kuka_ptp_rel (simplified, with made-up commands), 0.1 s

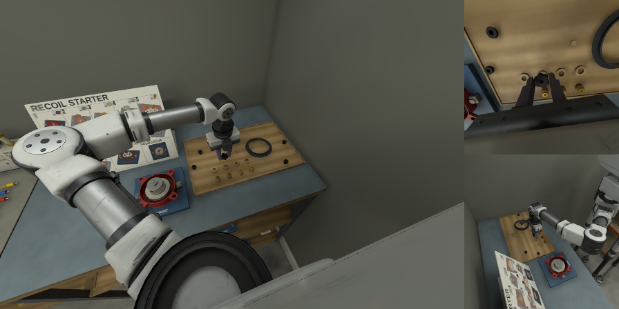R joints -42 102 92 119 82 82 -81, 650 -130 72, 2 0 -100, 9 -100 0, 29. Torso joints 644. Base. Camera 243 -25 571, 61 -21 -76, -32 -95 0

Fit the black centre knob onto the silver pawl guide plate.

PTP_REL {A1 -3.95, A2 0.69, A3 -0.98, A4 1.51, A5 -1.06, A6 -0.20, A7 -3.69}
GRIP(16.8)
